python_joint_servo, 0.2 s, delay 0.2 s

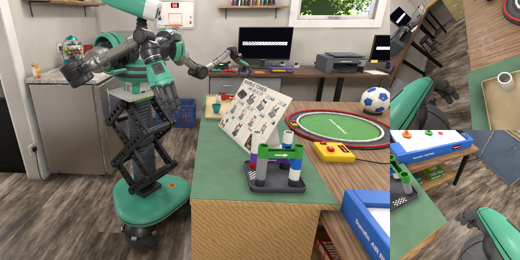R joints 77 63 -48 92 -110 91 -123, 560 -349 1074, -8 33 -94, 85 -47 -24, 96, tips 15 -12 123, 21 106 124, 4 106 125, -13 107 122, -28 104 102. L joints 13 47 74 69 18 -81 -19, 208 833 918, -1 0 -100, -55 -83 0, 57, tips 15 -11 124, 24 -82 125, 6 -82 125, -10 -40 66, -21 -39 59. Torso joints 256. Base. Camera 1183 -1011 1338, -57 73 -38, 79 62 0
right.servo_j([1.348, 1.097, -0.835, 1.602, -1.922, 1.582, -2.148])
right.gripper.move(0.096)
right.move_thumb(0.015, -0.012, 0.123)
right.move_index(0.021, 0.106, 0.124)
right.move_middle(0.004, 0.106, 0.125)
right.move_ring(-0.013, 0.107, 0.122)
right.move_little(-0.028, 0.104, 0.102)
left.servo_j([0.224, 0.818, 1.292, 1.199, 0.310, -1.407, -0.325])
left.gripper.move(0.057)
left.move_thumb(0.015, -0.011, 0.124)
left.move_index(0.024, -0.082, 0.125)
left.move_middle(0.006, -0.082, 0.125)
left.move_ring(-0.010, -0.040, 0.066)
left.move_little(-0.021, -0.039, 0.059)
torso.move(0.256)
base.move(0.000, 0.000, 0.000)

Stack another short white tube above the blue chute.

left.servo_j([0.370, 0.781, 1.035, 1.085, 0.225, -1.250, -0.141])
left.move_thumb(0.015, -0.010, 0.124)
left.move_index(0.024, -0.083, 0.125)
left.move_ring(-0.010, -0.040, 0.065)
left.move_little(-0.022, -0.040, 0.059)
